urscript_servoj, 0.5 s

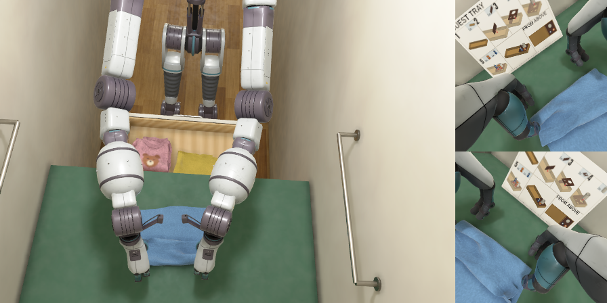R joints 64 7 -34 39 31 -66 6, 907 -119 873, -24 -2 -97, 96 16 -24, 51, tips 21 22 153, 30 94 155, 6 94 154. L joints 61 5 -32 44 23 -70 16, 893 86 872, -24 -1 -97, -97 5 24, 42, tips 21 -27 153, 30 -89 154, 6 -89 154. Torso joints 569. Base. Camera 1249 18 2385, -46 9 -88, -2 99 11
servoj([1.1157, 0.1227, -0.5974, 0.6811, 0.5358, -1.1606, 0.1039]) # right
rq_move(145) # right
set_thumb([0.021, 0.022, 0.153]) # right
set_index([0.030, 0.094, 0.155]) # right
set_middle([0.006, 0.094, 0.154]) # right
servoj([1.0648, 0.0847, -0.5536, 0.7696, 0.3989, -1.2244, 0.2786]) # left
rq_move(165) # left
set_thumb([0.021, -0.027, 0.153]) # left
set_index([0.030, -0.089, 0.154]) # left
set_middle([0.006, -0.089, 0.154]) # left
set_torso([0.569])
set_base([0.000, 0.000, 0.0000])

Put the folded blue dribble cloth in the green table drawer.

servoj([0.9956, 0.1721, -0.6018, 0.8623, 0.4721, -1.0346, 0.1699]) # right
rq_move(144) # right
servoj([0.9516, 0.1468, -0.5910, 0.9610, 0.3305, -1.1246, 0.3742]) # left
rq_move(164) # left
set_thumb([0.022, -0.026, 0.153]) # left
